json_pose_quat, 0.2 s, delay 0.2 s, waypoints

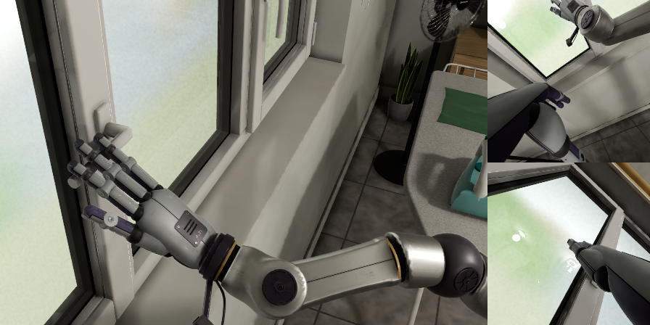R 799 -9 1295, 93 -18 -33, 34 3 94, 36, tips 62 114 82, 34 161 102, 5 171 109, -22 162 104. L 394 212 1186, 0 0 -100, -100 0 0, 106, tips 17 12 136, 28 -115 137, 5 -116 138, -18 -116 134. Camera 510 476 1806, 16 -79 -60, -97 -23 4
{"right": {"position": [0.799, -0.009, 1.295], "rotation": [0.464, 0.605, 0.546, 0.348], "gripper": 0.036, "thumb": [0.062, 0.114, 0.082], "index": [0.034, 0.161, 0.102], "middle": [0.005, 0.171, 0.109], "ring": [-0.022, 0.162, 0.104]}, "left": {"position": [0.394, 0.212, 1.186], "rotation": [0.000, -0.707, 0.707, 0.000], "gripper": 0.106, "thumb": [0.017, 0.012, 0.136], "index": [0.028, -0.115, 0.137], "middle": [0.005, -0.116, 0.138], "ring": [-0.018, -0.116, 0.134]}}

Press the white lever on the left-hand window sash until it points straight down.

{"right": {"position": [0.801, -0.040, 1.268], "rotation": [0.511, 0.557, 0.610, 0.236], "gripper": 0.023, "thumb": [0.061, 0.114, 0.082], "index": [0.034, 0.160, 0.104], "middle": [0.005, 0.170, 0.111], "ring": [-0.022, 0.161, 0.104]}, "left": {"position": [0.395, 0.212, 1.186]}}
